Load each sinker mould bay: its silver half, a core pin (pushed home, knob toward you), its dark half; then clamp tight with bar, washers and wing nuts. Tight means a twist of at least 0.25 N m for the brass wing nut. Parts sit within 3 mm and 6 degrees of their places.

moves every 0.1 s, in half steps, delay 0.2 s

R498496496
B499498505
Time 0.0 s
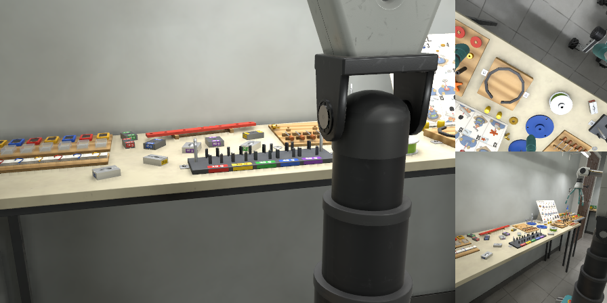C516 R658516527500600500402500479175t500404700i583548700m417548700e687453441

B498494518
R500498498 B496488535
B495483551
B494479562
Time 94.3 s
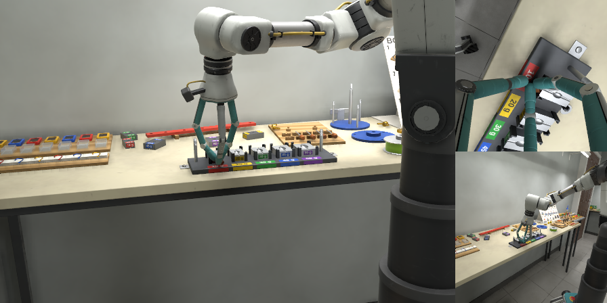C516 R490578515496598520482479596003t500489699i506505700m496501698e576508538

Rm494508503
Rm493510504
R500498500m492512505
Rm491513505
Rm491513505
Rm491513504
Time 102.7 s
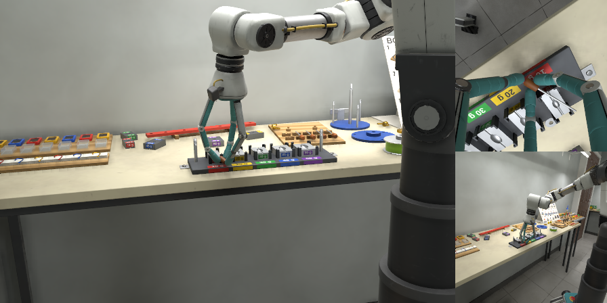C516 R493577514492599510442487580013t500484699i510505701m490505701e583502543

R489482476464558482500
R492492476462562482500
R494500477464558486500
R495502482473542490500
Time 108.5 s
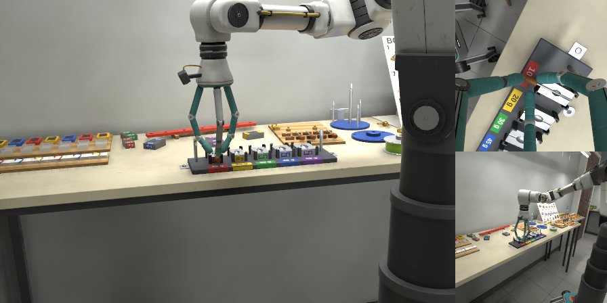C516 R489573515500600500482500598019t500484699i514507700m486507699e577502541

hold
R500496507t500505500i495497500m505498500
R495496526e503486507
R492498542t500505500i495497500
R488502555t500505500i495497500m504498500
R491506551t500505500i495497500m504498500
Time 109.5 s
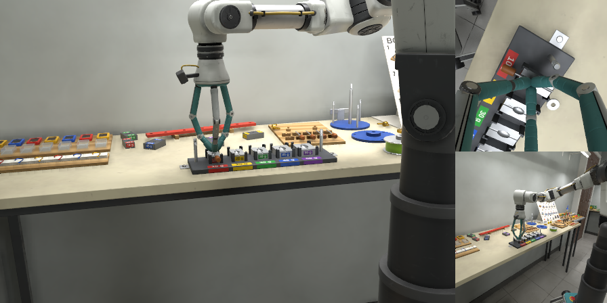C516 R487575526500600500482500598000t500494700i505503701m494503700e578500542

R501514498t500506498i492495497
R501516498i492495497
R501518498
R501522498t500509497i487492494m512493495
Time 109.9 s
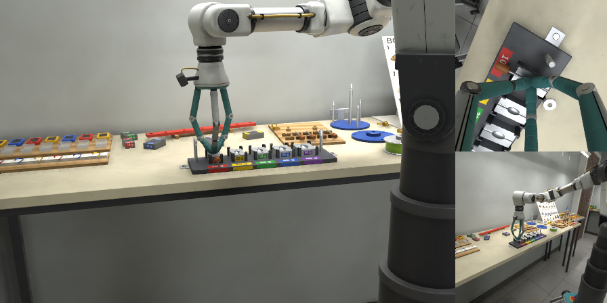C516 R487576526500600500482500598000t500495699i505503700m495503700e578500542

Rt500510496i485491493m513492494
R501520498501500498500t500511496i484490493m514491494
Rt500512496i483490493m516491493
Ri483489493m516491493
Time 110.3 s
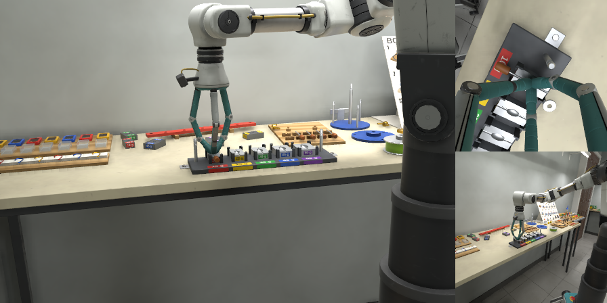C516 R487576526499600500482500598000t500496698i504503699m495503699e578500542

Rt500507498i489493496m510494496
hold
R503514499t500506499i491494497m508495497
R501508498t500499499i498498498m502499498
R501498498t500492501i506503500m495503500
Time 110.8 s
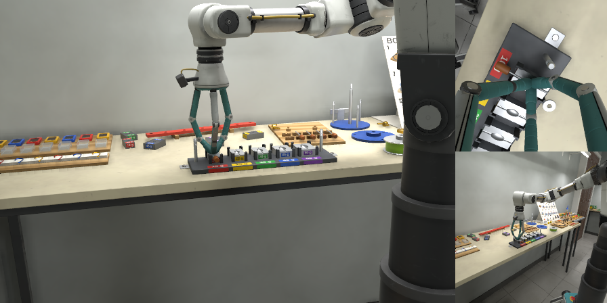C516 R487576526499600500482500598000t500496699i504503699m495503699e577500542

R499488497t500490501i509505500m492504500
R501468496t500489502
R501442496t500491501
R511422505t500498500m499501500
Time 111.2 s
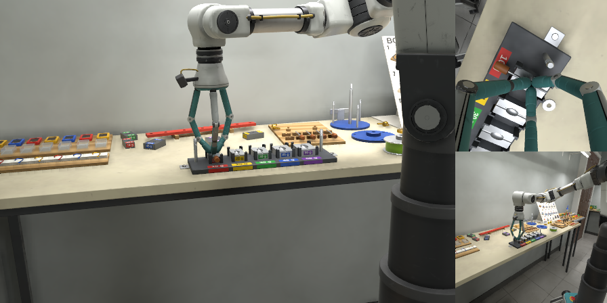C516 R487576526500600500482500598012t500488699i510506699m489506699e577500542

R533414519t500501500e533456526
R566432545500502500500t500502500
R601464568500504500500
R627496587498506499500t500501500
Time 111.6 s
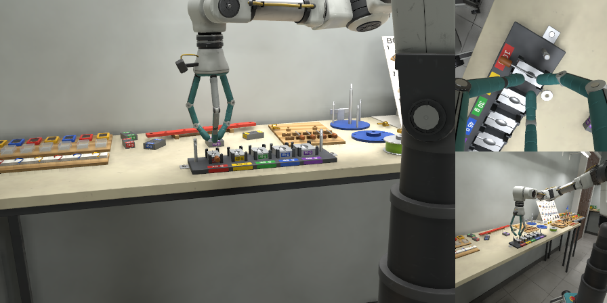C516 R489566528500600500482500598018t500484700i513508699m487507699e581495545

R641516599498506499500
R646524602500506500500
R646526602500506500500e648458500
R647526600501506498500e638454494
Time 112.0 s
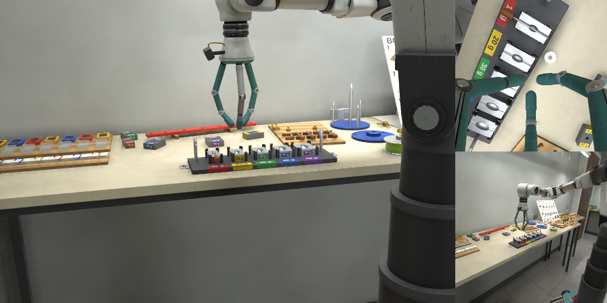C516 R508564541500600500485500599017t500485700i513508699m487507699e602490548

R644526601501506498500e626448489
R632524591
R610520576501504498500
R579514554
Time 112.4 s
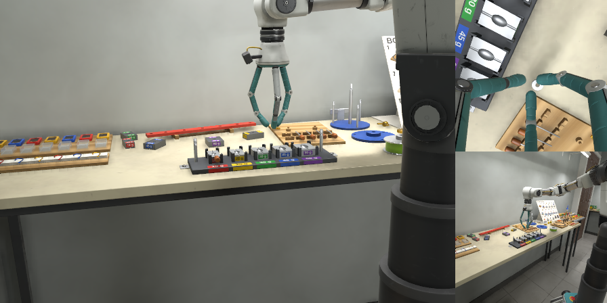C516 R530569557500600500488500599017t500485700i513508699m487508699e623483547

R545508529500502500500
hold
hold
hold
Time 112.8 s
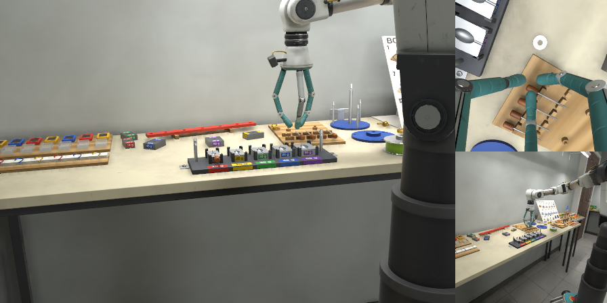C516 R542571566500600500489500599017t500485700i513508699m487508699e630480546

hold
R515514507
R523532515
R527550517
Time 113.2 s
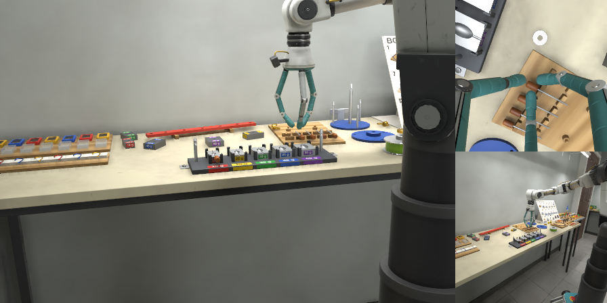C516 R543572566500600500490500599017t500485700i513508699m487508699e630480546

R520554510
R509542504
hold
hold
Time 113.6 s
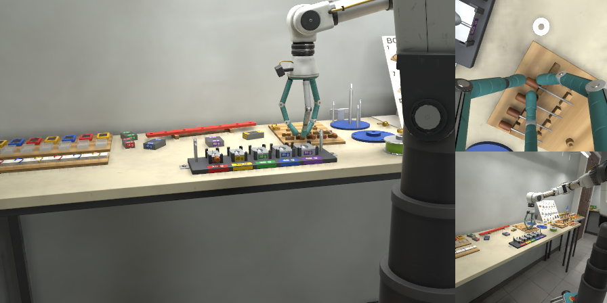C516 R546580569500600499490501599017t500485700i513508699m487508699e631481545

hold
hold
hold
hold
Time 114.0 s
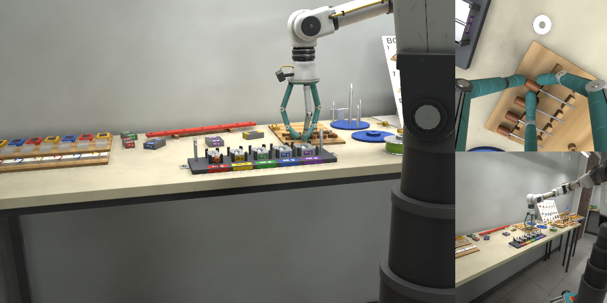C516 R546581569500600500490500599017t500485700i513507699m487507699e631482545

Ri497499501m503499501
hold
Ri497499501m503499501
Ri496498500m504498500
Ri495498500
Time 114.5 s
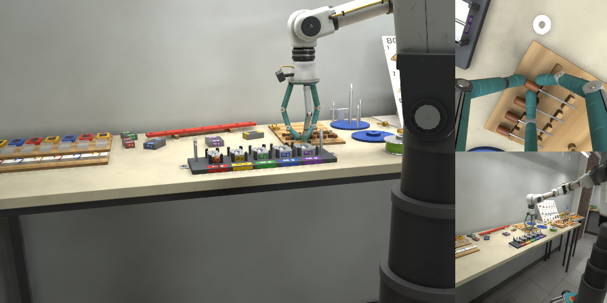C516 R546581569500600500490500599015t500485700i511506701m489506701e631482545

Ri494497499m505498500
Ri493496498m507498499
Ri492496498m508498498
Ri492497497m508498497
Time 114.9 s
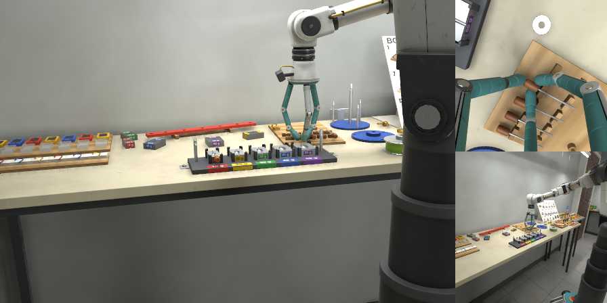C516 R546581569500600500490500599013t500485700i510505701m489506702e631482545

Ri491498497
hold
hold
R501470496
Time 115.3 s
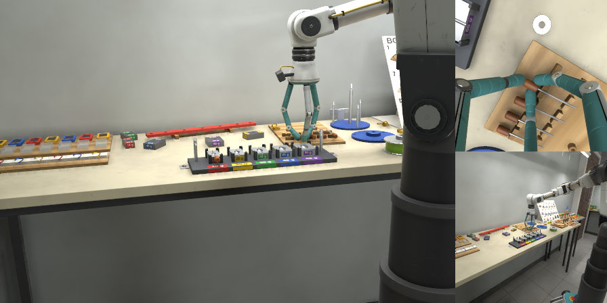C516 R546581569500600500490500599013t500484700i510505701m490505701e631482545

R497442491
R474426459
R449430421
R421446382501498498500
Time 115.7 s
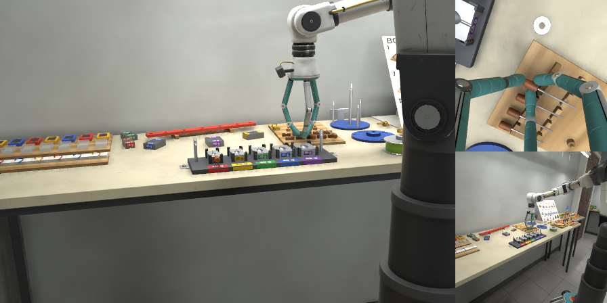C516 R545575568500600500490500599013t500484700i510505701m490505701e632480545

R407460361501496498500e434530514
R397474350500494500500e416540515
R396484344500494500500
R395494342500494500500
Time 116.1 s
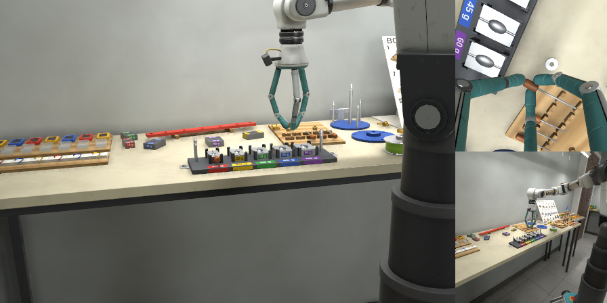C516 R533568549500600500488500599013t500484700i510505701m490505701e623484547

R395500342500494500500
R397506343
R402512350499496502500e373560482
R423528383
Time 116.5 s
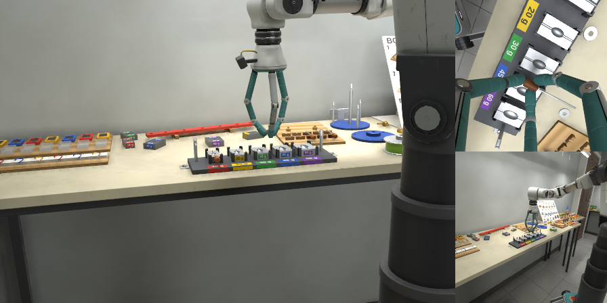C516 R516568526500600500485500599013t500484700i510505701m490505701e605494547

R448542419
R473538457500498500500
hold
hold
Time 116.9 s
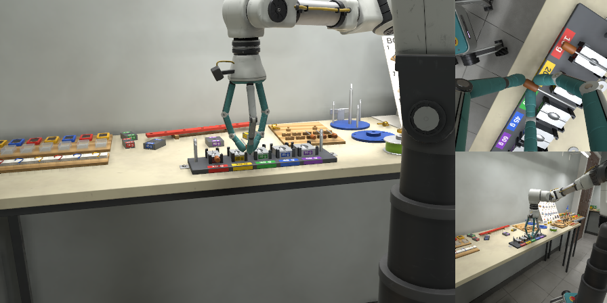C516 R506573510500600500484500599013t500484700i510505701m490505701e591501544

hold
R501500496
hold
hold
hold
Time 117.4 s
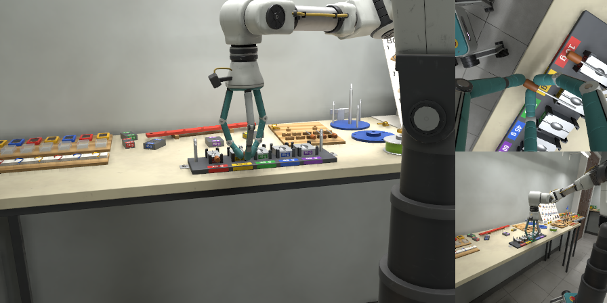C516 R506575510500600500483500599013t500484700i510505701m490505701e590502544

R491498513491502499500
R486498529483502496500
R483498541483502496500
R485496545488502497500
R490498537
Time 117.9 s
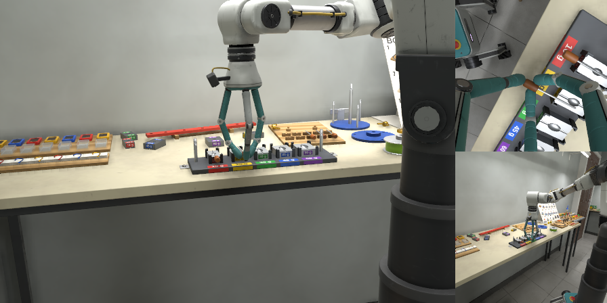C516 R504575513502600494484506599013t500484700i510505701m490505701e591501544

R493498529
R496500517
R499502509
R499504502
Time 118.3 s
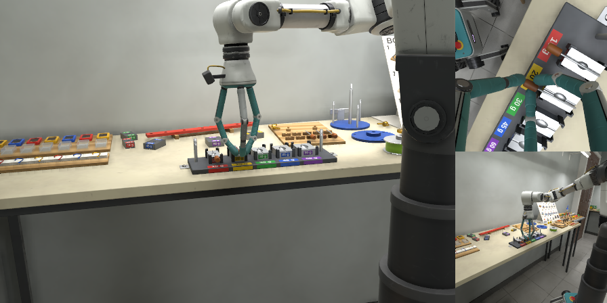C516 R503575518502600491485509598013t500484700i510505701m490505701e591500545

R500506500
R499508497
R499508497
R501506498
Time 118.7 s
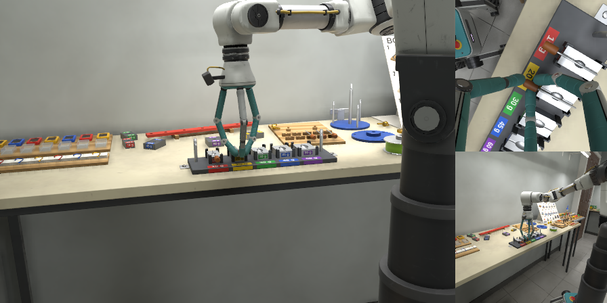C516 R503576518502600491485509598013t500484700i510504701m490505701e591500544

R501508498m505500499
Ri493499498
R501504498
R501504498
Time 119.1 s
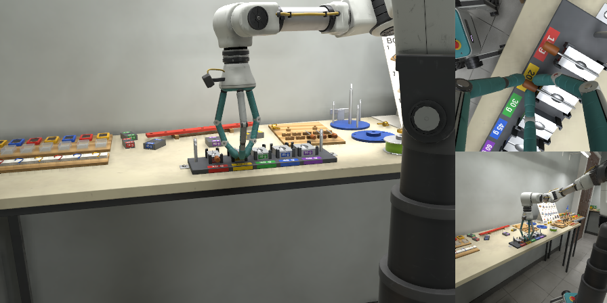C516 R503577518502600491484509598013t500484700i509503700m489504701e591501544

Ri496500499
hold
hold
Rt500501500i498500500m503500500
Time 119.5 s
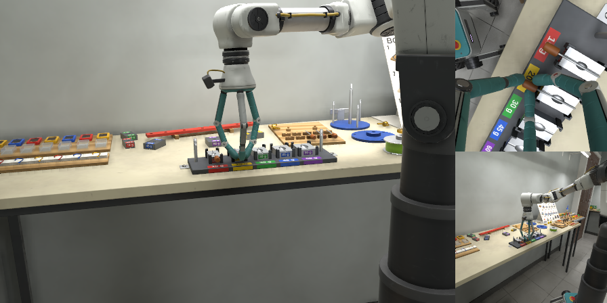C516 R503578518502600491485509598013t500484700i509503700m489504701e591501544

Rt500499500i499500500m499500500
Ri501501500m499501500
Rt500498500i501502500m498502500
Rt500498500i502503500m498503500
Rt500498500i503503500m497503500
Rt500500499i503504500m497503500
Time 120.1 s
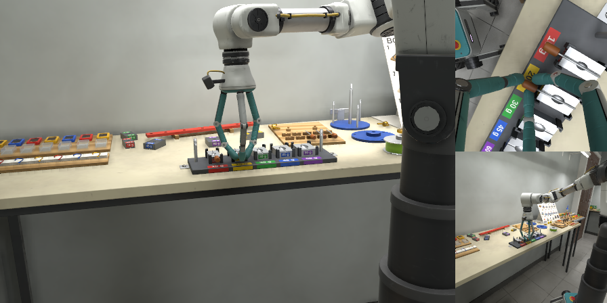C516 R503578518502600491485509598015t500482700i510502700m488503701e591501544

Rt500502500i503504501m497503501
Ri503505501m498503500
Rt500502500m499503500
R498494499t500501500i504506502
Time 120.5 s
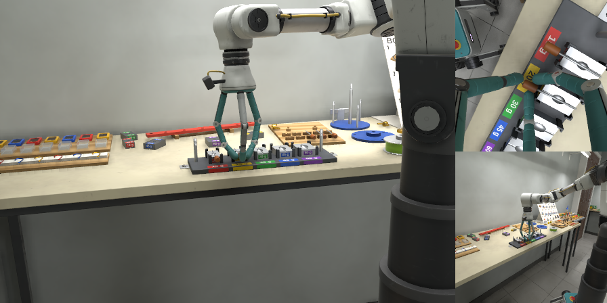C516 R503578518502600491485509598018t500483700i511503699m484506701e591501544

R499490497
R501482496506498502500i504507502m501502500
R502470494514496504500
R503468492518496505500m502501501
R503476492514496504500m501500501
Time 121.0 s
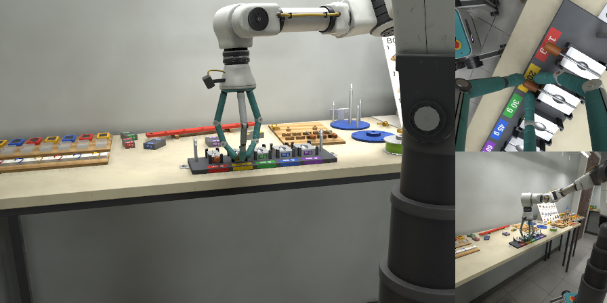C516 R503577518502600492484508598020t500483700i514506701m484507701e591500544

R502486494i500500499m500499500
Rt500501500i500499499m500500499
Ri499498499m501500499
Ri499499499m501500499
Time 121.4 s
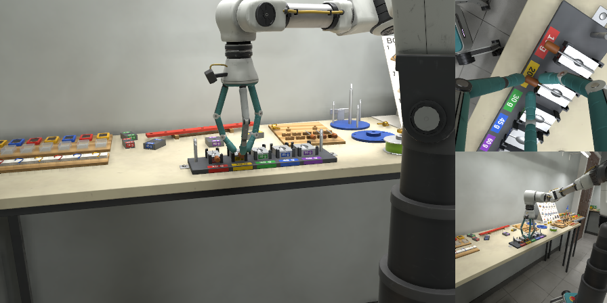C516 R503574518500600499482500598021t500483700i515509701m485508701e591500545

Rm501500499
Rm501500499
R500498500t500504500i497499500m504498500
R496496517t500506500i496498500m505498500
R494496534t500506500i496498500m505497500
R491498551t500506500i496497500m505497500
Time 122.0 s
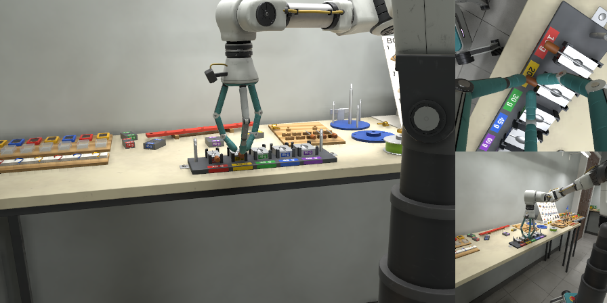C516 R503573518500600500482500598012t500488700i511507700m489506700e591500545

R490502556t500506500i496497500m505497500
R491506547t500506500i496497500m505497500
R494510534i495498500m504498500e502490504
R495510518i498499500m502498499
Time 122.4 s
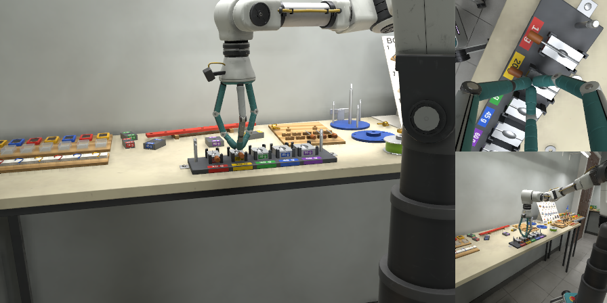C516 R502574526500600499482501598000t500495700i507504700m494504700e591499545

R497510508t500507497i493496497m508495496
R499512502t500506497i494496497m507495496
R501514498t500506497i493496497m508495497
R501518498t500506498
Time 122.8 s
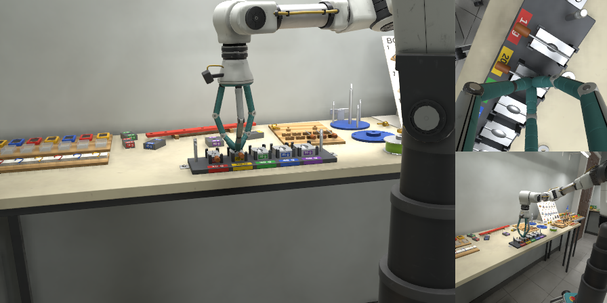C516 R501576529500600499482501598000t500496700i506504700m495504700e591498545

R502522497t500514495i485491493m517489492
Rt500531485i463478478m538477477
R501520498t500545472i447469458m554468457
R501518498501500498500t500545473m554467457
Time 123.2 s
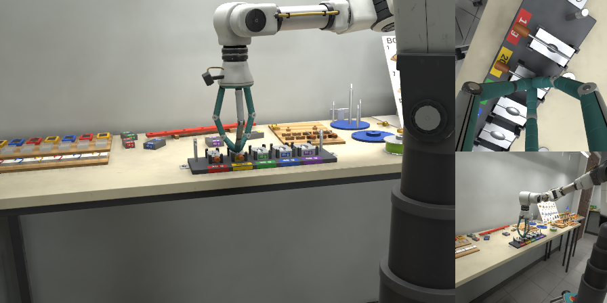C516 R501576529499600500482500598000t500497699i504503699m496504700e591498545

R501518498t500540478i452472465m549470464
Rt500535483i457475472m544473471
Rt500530486i463478477m539476476
R501516498t500527487i466480480m535478479
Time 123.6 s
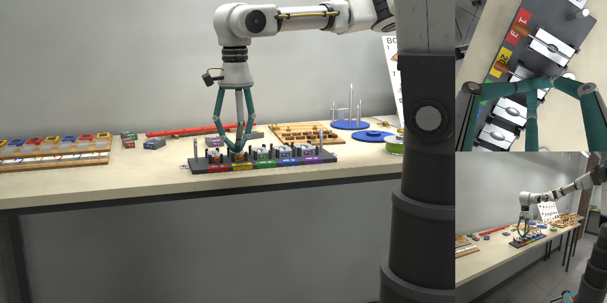C516 R501577529500600500482500598000t500498698i504503699m496503699e591499545

R501510498t500518492i476485487m526484486
R501502498t500501499i494496496m506495496
R501494498t500489501i507504500m492503500
R504482498t500488502i508504501m491504501
R512462503m492504501
R525446514t500494501i504502501
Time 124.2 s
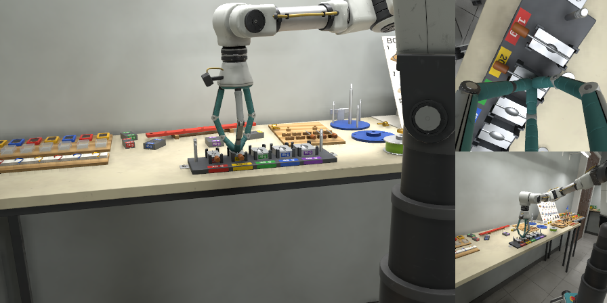C516 R501577529500600500482500598004t500492698i507505698m493504698e591498545

R555448540500502500500t500499500
R590458568500504500500
R619474589500506500500
R634484599500506500500e640442505
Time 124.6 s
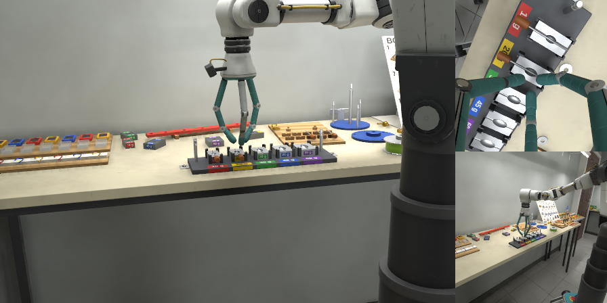C516 R505570533500600500482500598018t500484700i513508700m487508699e598494547

R639492602500506500500e640436498
R638498604500506500500e632434491
R636508603500506500500
R630516597501506498500
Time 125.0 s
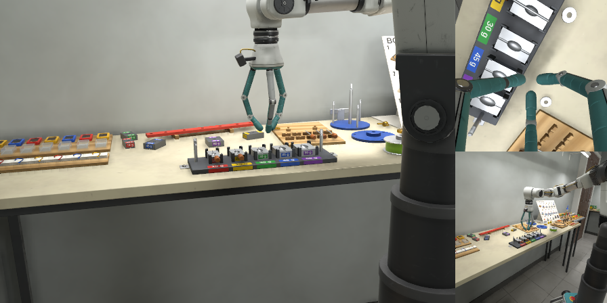C516 R525568548500600500485500599018t500485700i513508700m487508699e619485548

R613518583501506498500
R591516566
R558510543
hold
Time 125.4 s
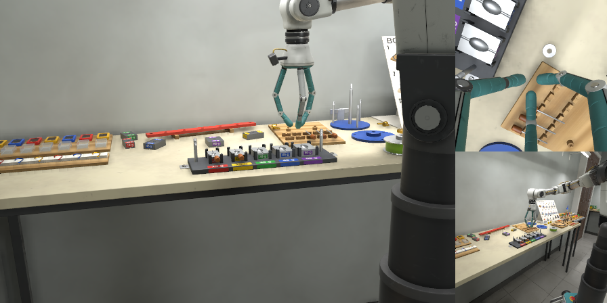C516 R546571564500600500489500599018t500485700i513508700m487508699e634478545

hold
hold
hold
hold
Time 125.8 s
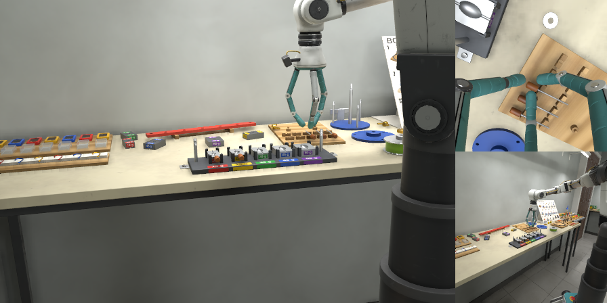C516 R550572567500600500489500599018t500485700i513508700m487508699e636476544

R509508504
R518520509500498500500
R525532514
R523538512500496500500
R513540509
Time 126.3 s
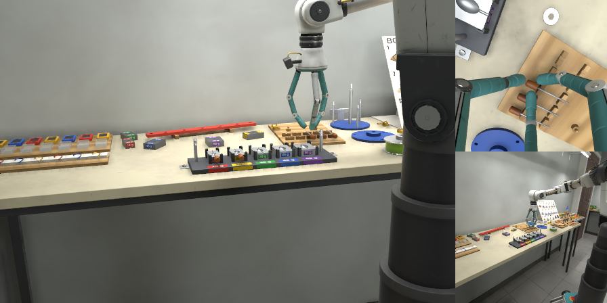C516 R552574568500600500489500599018t500485700i513508700m487508699e637476544

R508538503
R503528499
hold
hold
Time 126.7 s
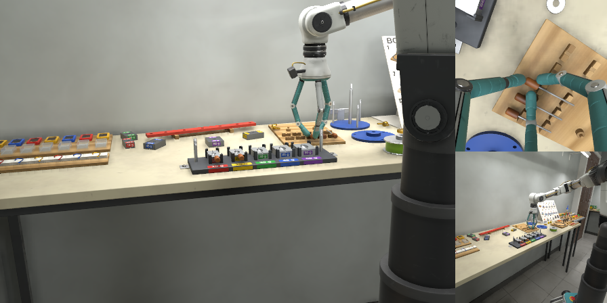C516 R554580570500600500487500599018t500485700i513508700m487508699e637478543

hold
hold
hold
Ri497498501m502500501
